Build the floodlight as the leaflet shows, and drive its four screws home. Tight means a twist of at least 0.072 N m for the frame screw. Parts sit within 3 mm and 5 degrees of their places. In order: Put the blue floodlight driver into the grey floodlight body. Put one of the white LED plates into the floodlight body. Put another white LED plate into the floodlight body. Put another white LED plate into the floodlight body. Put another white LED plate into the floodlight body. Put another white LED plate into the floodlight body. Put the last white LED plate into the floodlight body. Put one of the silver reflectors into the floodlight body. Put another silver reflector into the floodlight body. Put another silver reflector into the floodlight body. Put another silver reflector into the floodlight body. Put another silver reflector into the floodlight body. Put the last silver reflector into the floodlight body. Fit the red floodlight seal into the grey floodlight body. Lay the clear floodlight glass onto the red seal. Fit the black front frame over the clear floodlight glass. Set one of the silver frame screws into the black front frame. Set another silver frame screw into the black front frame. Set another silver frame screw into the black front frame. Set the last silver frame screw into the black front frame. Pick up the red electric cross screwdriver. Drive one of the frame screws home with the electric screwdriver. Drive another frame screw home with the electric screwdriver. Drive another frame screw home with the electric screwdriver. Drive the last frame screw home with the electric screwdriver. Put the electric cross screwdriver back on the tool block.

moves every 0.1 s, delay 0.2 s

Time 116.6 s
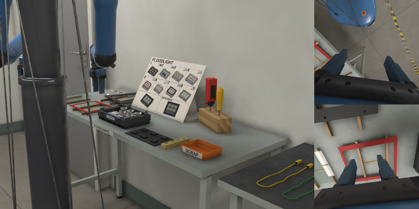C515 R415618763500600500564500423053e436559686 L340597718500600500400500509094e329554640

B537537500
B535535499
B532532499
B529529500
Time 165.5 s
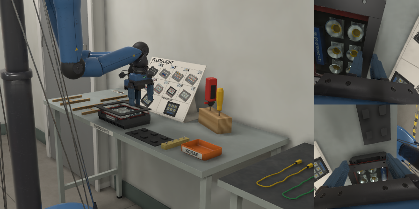C515 R481609669501600500423500436094e416561622 L472624710501600500577499564023e392559718

hold
L500501500500500501500
L502503500500501501500
L502503500500501501500
L500502500
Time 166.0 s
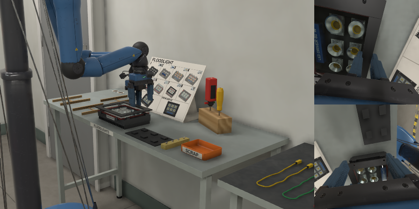C515 R481609669501600500423500436094e416561622 L473625709500600500577500564023e394558718

L499502500
hold
hold
L500499500
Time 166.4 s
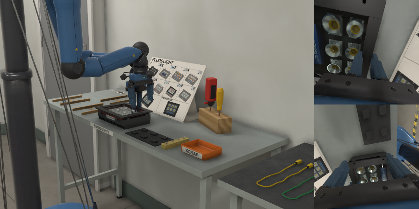C515 R481609669501600500423500436094e416561622 L473626709500600501577500563023e394558718

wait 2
L501499499
hold
L500500499
hold
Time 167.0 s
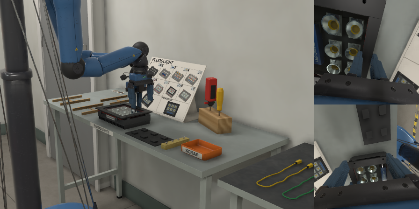C515 R481609669501600500423500436094e416561622 L473626709500600501577500563023e394558718

hold
hold
L500500500500500500510
L500500500500500500505
hold
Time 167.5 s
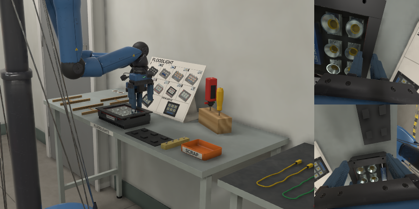C515 R481609669501600500423500436094e416561622 L473627709500600501577500564023e394558718

hold
hold
hold
hold
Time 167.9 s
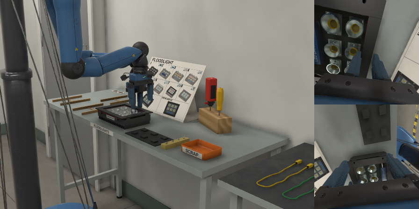C515 R481609669501600500423500436094e416561622 L473627709500600501577500563028e395558718

hold
R510504490500500500460 L500496500
R521508479500500500460 L498492500
R530511470500500500460 L490488503
R536513464 L478487506
R538514461499500500460 L463491511
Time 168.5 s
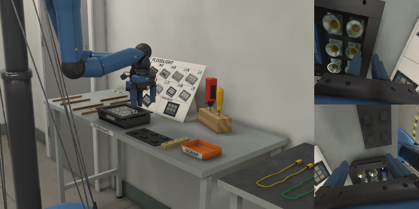C515 R487611663500600500423500436087e419561623 L472624709500600500577500563028e392559718

R538513461499500499460 L450496515
R538513462500499499468 L444498516
R538514462 L443498516
R538514461 L444499516
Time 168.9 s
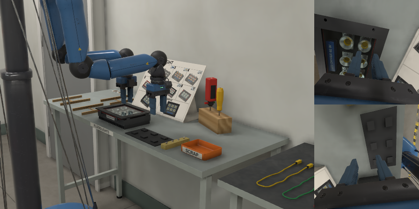C515 R506618644500600501423500436024e428560625 L452620715500600500577500564028e372561721

R538513462 L444499516
R534512467 L445498516
R528510473 L445498517
R517509483 L444498517
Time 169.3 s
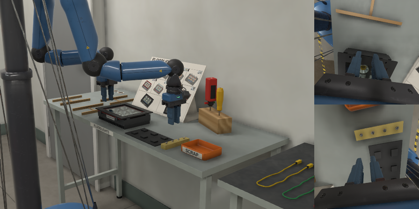C515 R521624629500600501424501435021e443557624 L430620722500600500577500563028e347557720

R507508492 L445498516
R502505497 L448499515
L453499514
L464498511
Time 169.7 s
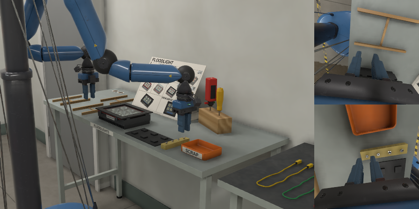C515 R527628622500600501424501435021e448555622 L403619730500600500577500563028e327548707

L476499507
L488500504
L496500502
hold
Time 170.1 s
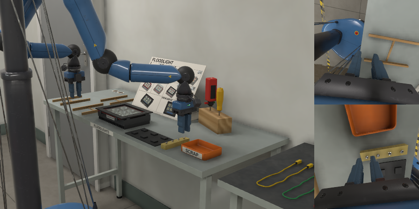C515 R527628622500600501424501435021e448556622 L391618733500600500577500563028e326542690

hold
hold
hold
R500509499
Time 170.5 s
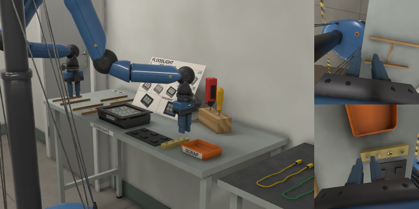C515 R527628623500600500424501435021e448556622 L391618733500600500577500563028e325542690

R499517500
R499515500
R499509500499500500500
hold
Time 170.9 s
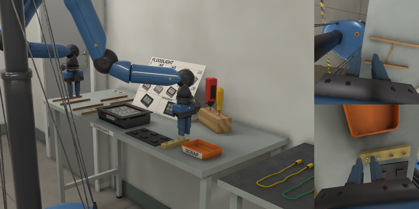C515 R527633622500600501424500435021e449555622 L391618733500600501577500563028e325542690

hold
hold
R500500500500500500479
hold
